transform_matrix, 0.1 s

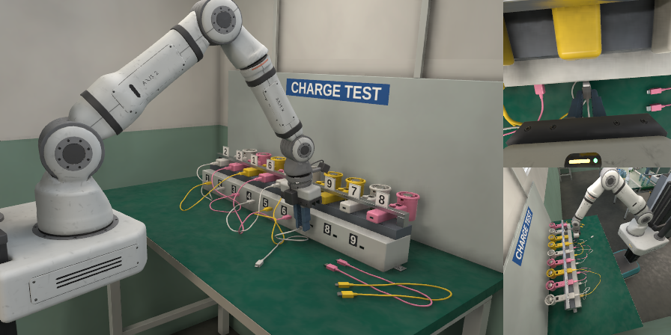R 599 -190 50, 16 -3 -99, -17 -99 0, 15. Base. Camera -308 -822 472, 72 66 -23, 68 -73 2
matrix: 0.974 -0.166 0.155 0.599 -0.164 -0.986 -0.031 -0.190 0.158 0.005 -0.987 0.050; gripper: 0.015
base: 0.000 0.000 0.000

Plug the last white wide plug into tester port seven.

matrix: 0.975 -0.160 0.154 0.604 -0.157 -0.987 -0.030 -0.191 0.157 0.005 -0.988 0.050; gripper: 0.000
